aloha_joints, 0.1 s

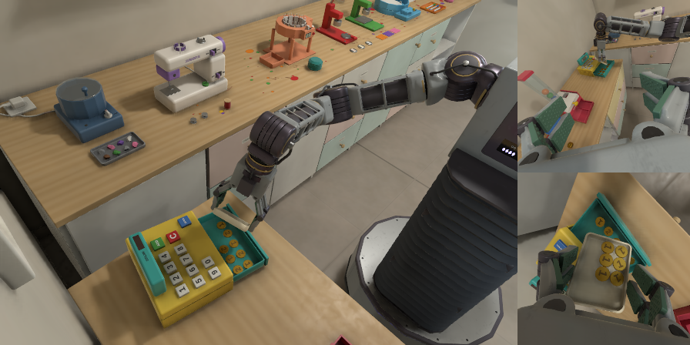R joints 55 45 -34 81 -131 96 172, 713 -429 151, 31 -9 -95, -35 92 -20, 89. L joints 42 47 -14 136 -93 74 2, 458 81 383, 39 -79 -47, -90 -44 -1, 112. Torso joints 189. Camera 1072 -66 818, -53 -45 -72, -71 70 8
[0.738, 0.816, -0.251, 2.367, -1.623, 1.296, 0.041, 1.00, 0.959, 0.786, -0.589, 1.406, -2.287, 1.677, 3.008, 0.79, 0.189]

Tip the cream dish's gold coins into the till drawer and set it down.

[0.733, 0.817, -0.250, 2.369, -1.624, 1.293, 0.039, 1.00, 0.884, 0.663, -0.374, 1.322, -2.435, 1.694, 3.010, 0.71, 0.190]
